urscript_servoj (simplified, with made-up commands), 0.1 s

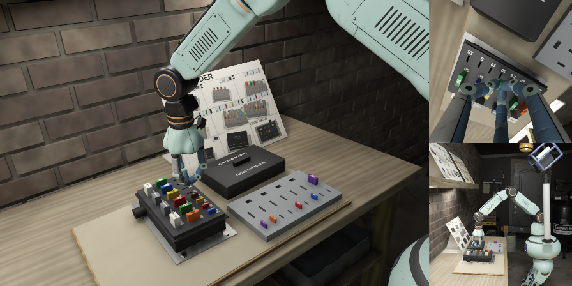R joints -30 42 86 -5 47 -151, 495 283 107, 2 -1 -100, -100 -7 -2, 0, tips 0 -10 145, 5 5 144, -5 5 144. Torso joints 306. Base. Camera -175 546 555, 80 -41 -44, -48 -87 -6
servoj([-0.5172, 0.7306, 1.4945, -0.0865, 0.8204, -2.6410])
rq_move(255)
set_thumb([0.000, -0.010, 0.145])
set_index([0.005, 0.005, 0.144])
set_middle([-0.005, 0.005, 0.144])
set_torso([0.306])
set_base([0.000, 0.000, 0.0000])

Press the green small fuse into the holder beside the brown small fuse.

servoj([-0.5164, 0.7288, 1.4976, -0.0859, 0.8171, -2.6401])
rq_move(197)
set_thumb([0.000, 0.017, 0.127])
set_index([-0.023, -0.014, 0.116])
set_middle([0.025, -0.014, 0.115])
